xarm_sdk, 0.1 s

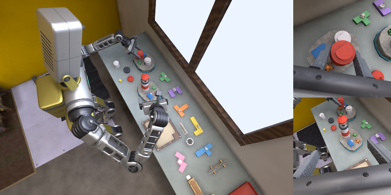R 391 -166 360, 10 73 -67, 99 -14 0, 110. L 476 291 131, 57 -38 -73, -56 -83 -1, 50. Base. Camera 253 -471 1175, 13 36 -92, 94 -34 0
right.set_servo_cartesian([391.5, -166.4, 359.9, 179.9, -47.7, 82.2])
right.set_gripper_position(850)
left.set_servo_cartesian([475.6, 290.7, 131.3, -179.4, -43.2, -34.1])
left.set_gripper_position(387)
base.move(0.0, 0.0, 0.0)

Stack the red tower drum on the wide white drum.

right.set_servo_cartesian([391.4, -166.5, 359.8, 179.9, -47.7, 82.2])
left.set_servo_cartesian([499.0, 276.0, 129.3, -180.1, -43.3, -34.2])
left.set_gripper_position(341)
